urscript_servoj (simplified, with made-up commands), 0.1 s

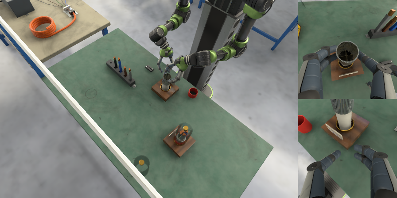R joints -11 -16 120 55 -94 49, 408 -14 63, 49 47 -73, 70 -71 1, 31, tips 0 -25 145, 12 24 147, -12 24 146. L joints -9 -16 129 46 -75 69, 485 71 136, 72 -19 -66, -25 -97 -1, 44, tips 0 31 145, 12 -31 146, -12 -30 146. Torso joints 661. Base. Camera 1062 469 1039, -37 -35 -86, -72 69 3
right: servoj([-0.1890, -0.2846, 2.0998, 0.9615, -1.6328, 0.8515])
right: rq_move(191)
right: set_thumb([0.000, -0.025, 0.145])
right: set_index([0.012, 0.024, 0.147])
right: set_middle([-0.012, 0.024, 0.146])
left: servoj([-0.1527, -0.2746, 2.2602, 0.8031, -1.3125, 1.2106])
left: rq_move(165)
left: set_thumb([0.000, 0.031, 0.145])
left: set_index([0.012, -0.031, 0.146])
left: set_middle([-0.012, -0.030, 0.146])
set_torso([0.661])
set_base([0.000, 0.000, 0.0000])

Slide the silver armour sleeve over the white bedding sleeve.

right: rq_move(192)
left: servoj([-0.1502, -0.2839, 2.2321, 0.8119, -1.2884, 1.1810])
left: rq_move(195)
left: set_thumb([0.000, 0.008, 0.138])
left: set_index([0.012, -0.011, 0.140])
left: set_middle([-0.012, -0.011, 0.141])
set_base([0.000, 0.000, 0.0002])
